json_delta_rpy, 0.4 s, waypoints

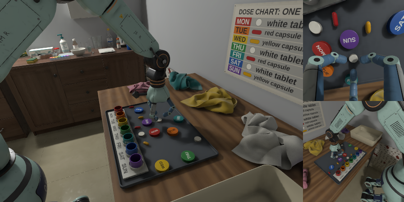R 505 -13 808, -1 0 -100, 86 50 0, 35, tips 0 -26 132, 22 12 132, -22 13 132. Camera 157 -511 1220, 47 74 -48, 83 -56 -6

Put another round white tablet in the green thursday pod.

{"arm": {"position": {"x": -0.1, "y": 0.1, "z": -21.0}, "rotation": {"roll": 0.0, "pitch": -0.2, "yaw": 0.1}, "thumb": {"thumb_x": 0.0, "thumb_y": 0.1, "thumb_z": 0.0}, "index": {"index_x": 0.2, "index_y": 0.0, "index_z": -0.1}, "middle": {"middle_x": 0.1, "middle_y": -0.5, "middle_z": -0.1}}}
